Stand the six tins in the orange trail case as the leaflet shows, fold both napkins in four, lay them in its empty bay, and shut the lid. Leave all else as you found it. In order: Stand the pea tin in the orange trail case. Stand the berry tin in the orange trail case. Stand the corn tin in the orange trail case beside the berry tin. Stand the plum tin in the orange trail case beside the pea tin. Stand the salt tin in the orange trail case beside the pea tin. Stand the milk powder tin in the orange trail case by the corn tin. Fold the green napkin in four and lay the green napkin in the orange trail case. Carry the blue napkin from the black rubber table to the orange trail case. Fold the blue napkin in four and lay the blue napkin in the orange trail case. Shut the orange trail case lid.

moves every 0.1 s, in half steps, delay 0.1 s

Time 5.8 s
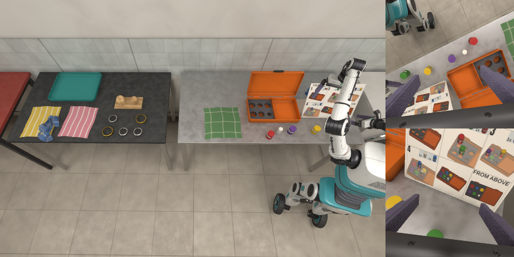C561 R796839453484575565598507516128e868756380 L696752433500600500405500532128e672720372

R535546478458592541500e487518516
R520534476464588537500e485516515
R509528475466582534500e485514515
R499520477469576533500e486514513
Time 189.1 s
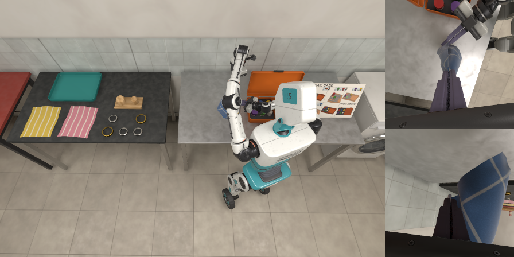C561 R580834493427542554440500420002e700802482 L571773485500600500535500406002e553730416

hold
hold
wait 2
R505494495499496494500 L491502490501500496500
R510488489496492487500 L481504481502502490500
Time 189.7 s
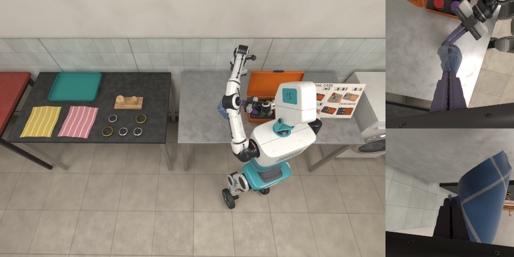C561 R580834493427542554440500420002e700802482 L571773485500600500535500406002e553730416

R515480482495490481500 L472504471505504485500
R520476477494486475500 L469506466505504483500e433492450
R523476471493484468500 L466508460505506481500
R523474469491484468500 L463510453505506481500
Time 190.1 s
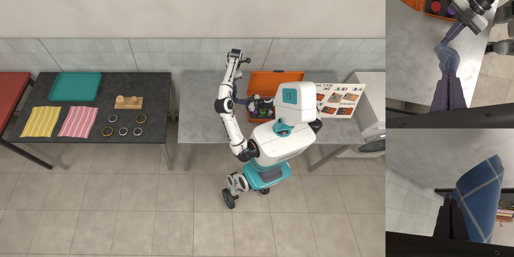C561 R583830490430553547447505415002e701791484 L566774479510599503533499406002e541729408

R521476469491484468500 L462512449506506479500
R522476467493482468500 L463514445503506480500
R521472461493482468500 L465516443503504480500
R524468455492484466500e477436494 L467518444505504481500
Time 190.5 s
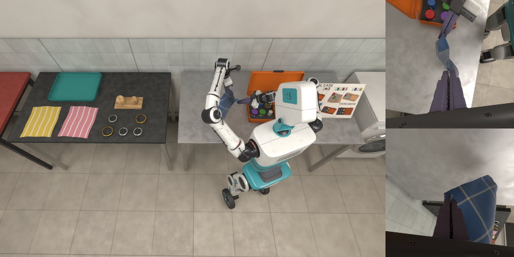C561 R588824483439571535461511409002e700776483 L557777468525597506528499404002e524733394

R523468449491484466500e469436491 L467522442505506483500
R521470447491484468500 L469524440503506482500
R519474444491482468500 L475528441503504482500e449558443
R516476442491482468500 L477532443503504484500
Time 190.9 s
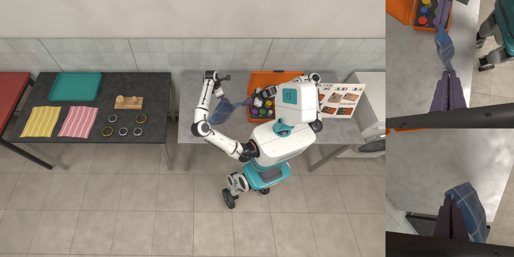C561 R593817472455586524476514404002e694764482 L550782455539592509524499403002e510742379

R514478440493484468500 L477536443502504486500
R512480439493484468500 L479538442502506486500
R511484437493482468500 L481540442502506486500
R511486437491482468500 L483542444502504486500
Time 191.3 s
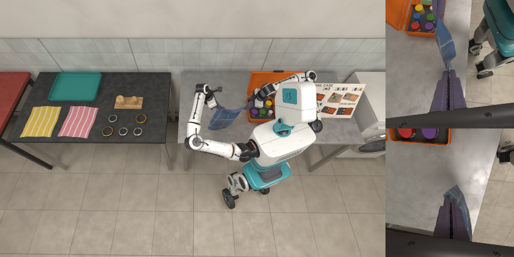C561 R596812459474596514492512401002e682756479 L546789443549586510521500402002e501756366

R509488435491484468500 L485540447502504486500
R509490433493484468500 L484538451502504488500
R507492434493484470500e430480470 L485536455502504490500
R506492440494486473500 L490532462502502490500
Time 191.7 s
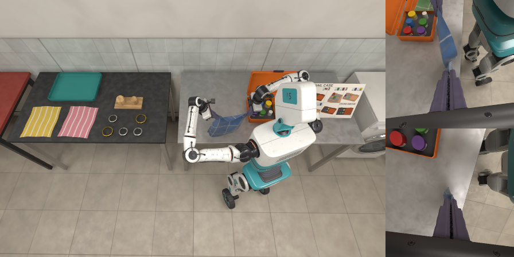C561 R598809445497600506507506400002e667751475 L542798431558581511518500402002e498770353

R506494454495488479500 L493524470501502492500
R503496468496492485500 L494518477501502494500
R502498486497496493500 L496510487
R501500496
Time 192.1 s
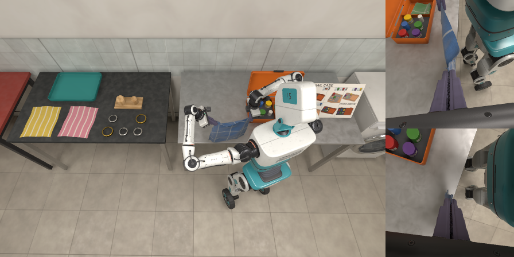C561 R599808434513599503516501401002e656748469 L540804424563577511517501401002e498779346

hold
hold
hold
hold
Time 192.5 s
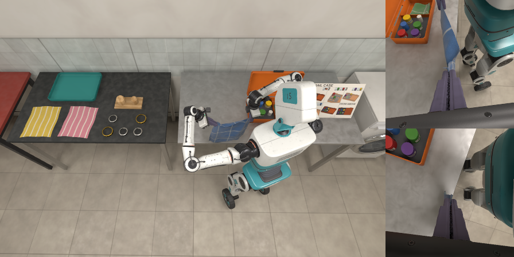C561 R600808434514599502517500401002e655749469 L540804423563577511517500401002e498779346

hold
hold
hold
hold
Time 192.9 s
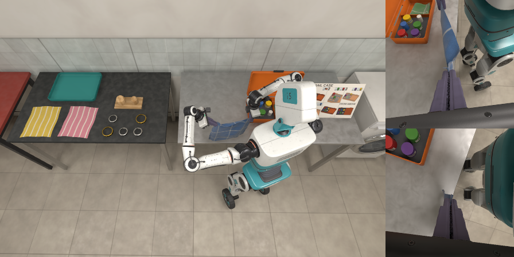C561 R600808434514599502517500401002e655749469 L540804423563577511517500401002e498779346

hold
hold
hold
hold
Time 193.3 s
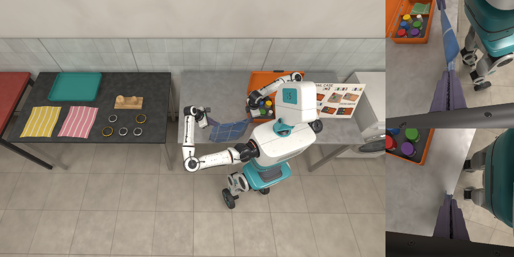C561 R600808434513599502517500401002e655749469 L540804423563577511517500401002e498779346

hold
hold
hold
hold
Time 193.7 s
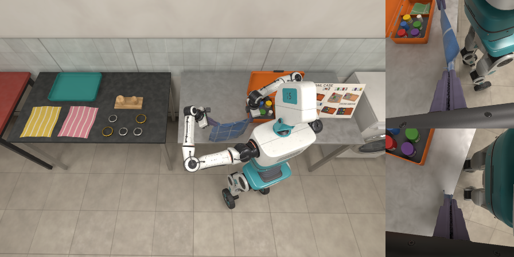C561 R600808434513599502517500401002e655749469 L540804423563577511517500401002e498779346

hold
hold
hold
hold
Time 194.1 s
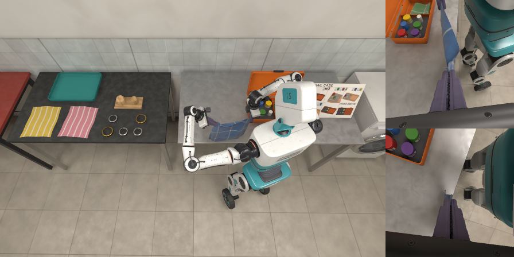C561 R600808434513599502517500401002e655749469 L540804423563577511517500401002e498779346

hold
hold
hold
hold
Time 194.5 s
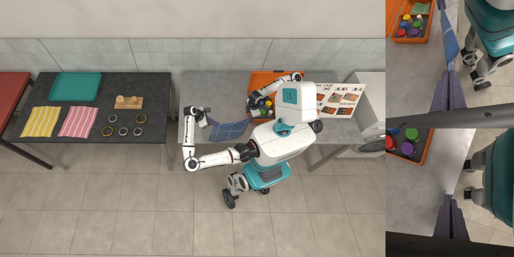C561 R600808434513599502517500401002e655749469 L540804423563577511517500401002e498779346

hold
hold
hold
hold
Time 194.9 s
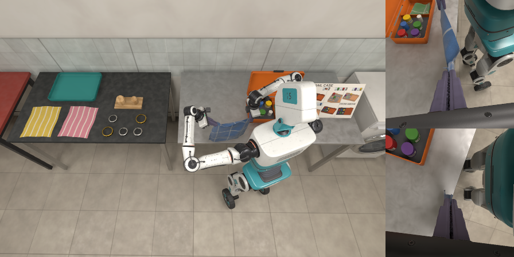C561 R600808434513599502517500401002e655749469 L540804423563577511517500401002e498779346

hold
hold
R500500510501500494500e495494493 L499502504501500494500
R500504526502500488500e492488488 L496504510502500486500
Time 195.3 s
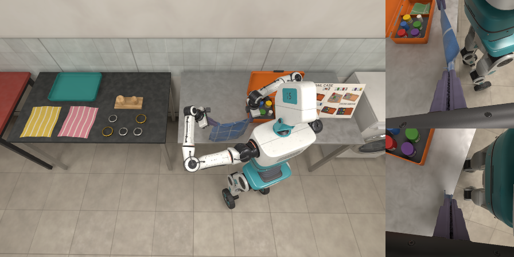C561 R600808434514599502517500401002e655749469 L540804424564576511517501401002e498779346

R494516546502500490500e497492493 L496506513504500478500
R490526561501500494500e503508507 L494510521505500472500
R488534571e506522515 L490524545504500478500
R487542577502500500500e505528519 L487536567502500488500
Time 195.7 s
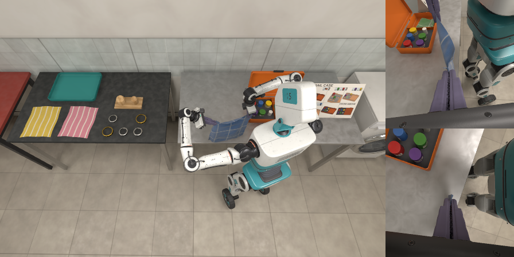C561 R598812445521598503517499401002e655748468 L539806428576564513517500401002e498780346

R489546579506500501500e505528517 L484546581e490476569
R487548579508500501500e504526515 L483550586502500500500
R485550577510500502500e502526512 L485554587506500503500e495494578
R487550577510500504500e500526512 L485556587510498504500e498506573
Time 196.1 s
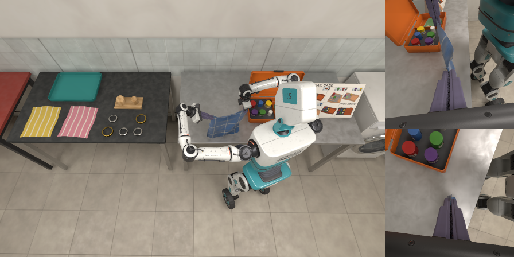C561 R595822462520598506516503401002e655754472 L535816445578561513516501401002e496775360

R487552577512500504500e500528512 L485558587512498502500
R487554575512500502500e494528509 L485558587514498502500e504524572
R486556573512498502500e493528507 L486560585513498504500e506542570
R486558573512498502500e493532507 L486564583513498504500e511554569
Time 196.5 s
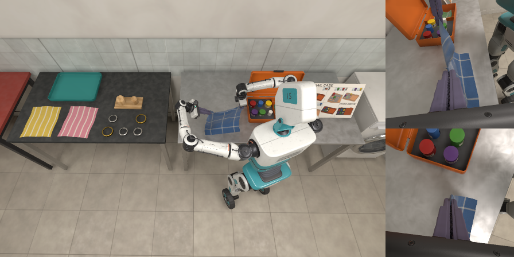C561 R593834479519597514516511402002e655761474 L532829464577561518516509402002e497777377

R486558571512500504500e492540509 L486566581513498504500e517558570
R487558567512500504500 L487568579514498502500e523558569
R489556563512500502500 L487564575512498502500e530558572
R490550557512500502500 L486560569512498504500e536554565
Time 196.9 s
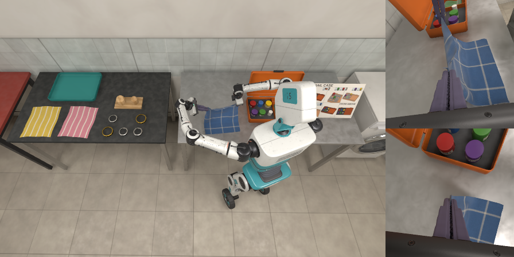C561 R590847494518596521516519403002e652769476 L530844482576560524516518403002e501790393

R491538543510500504500 L489548553510498504500
R493526529 L494532536
R497512516 L497512518504498503500
R499504504502498500500 L499504506
